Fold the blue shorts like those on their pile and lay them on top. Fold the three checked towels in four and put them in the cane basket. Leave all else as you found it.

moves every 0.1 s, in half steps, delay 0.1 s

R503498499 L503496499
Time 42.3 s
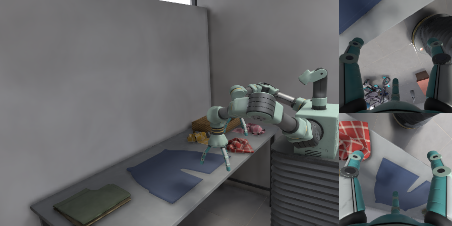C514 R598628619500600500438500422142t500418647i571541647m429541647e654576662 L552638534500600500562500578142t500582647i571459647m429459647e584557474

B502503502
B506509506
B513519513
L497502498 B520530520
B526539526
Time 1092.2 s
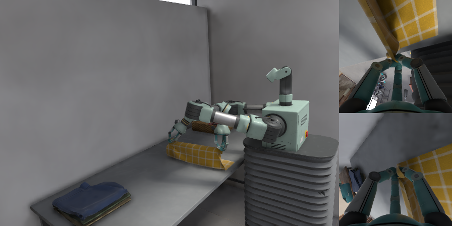C514 R491650654433574498574567490000t500494648i507508648m495501648e601603661 L567648596487598483552521583003t500508649i493494642m490503645e529576554

R490504475 L484504473
R493504481 L488504478
R495502485502500501500 L492502483
R498500492
R501498494 L500500496502500501500
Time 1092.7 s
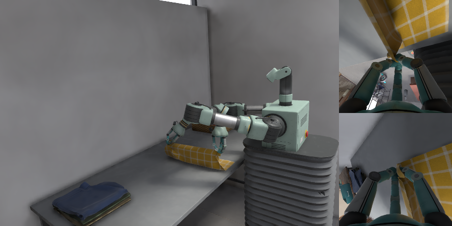C514 R488651650432574498573567490000t500494648i507508648m495501648e599604656 L563649592488598484553520583003t500508649i493494642m490503645e528577547

hold
hold
hold
R508498503 L505498503
R510500506 L507500507
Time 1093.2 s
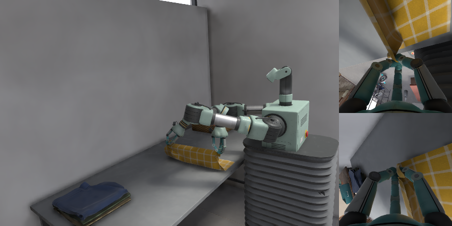C514 R488651649432573499573567490000t500494648i507508648m495501648e599604656 L563650591488598485552519583003t500508649i493494642m490503645e528577547

R513504510 L511504512497500501500
R514508516 L515508517
R519512519 L521512523496500502500
R520514524497500501500 L524514527
R524516527 L524516529498500503500
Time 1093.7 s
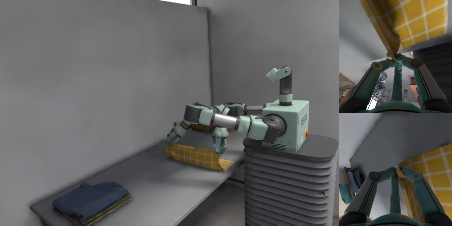C514 R490653652432573499573567490000t500494648i507508648m495501648e601605660 L565652595487598483552521583003t500508649i493494642m490503645e529578554

R524518527 L526518530498500503500
R524520527498500499500 L526520530498500503500
R524520527 L526520530498502503500
R522520528498498499500 L526522530496502502500
R522520528 L526522530495500504500
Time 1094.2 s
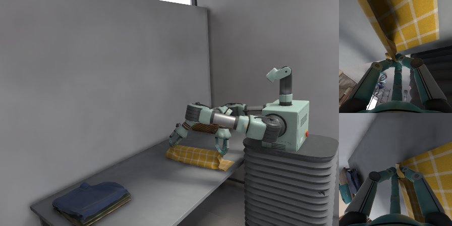C514 R494658658433574498574567489000t500494648i507508648m495501648e604608666 L570656601485597481552524582003t500508649i493494642m490503645e531581564

R522520528497498501500 L525522532495500504500
R522522525497498501500 L526522530494500506500
R521522527 L524524529494500506500
R520522524 L524526529494500506500
R522522525498498499500 L522526528495500504500
